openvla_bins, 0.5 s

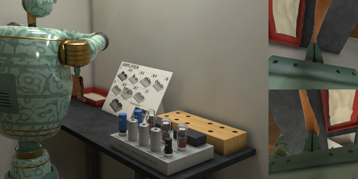R -328 -83 2164, 1 97 24, 79 -15 59, 2. L -414 -110 2271, 2 97 24, -79 16 -59, 2. Base. Camera 624, 0 -97 -24

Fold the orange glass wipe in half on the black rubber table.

128 128 128 128 128 128 8 128 128 128 128 128 128 8 159 117 126
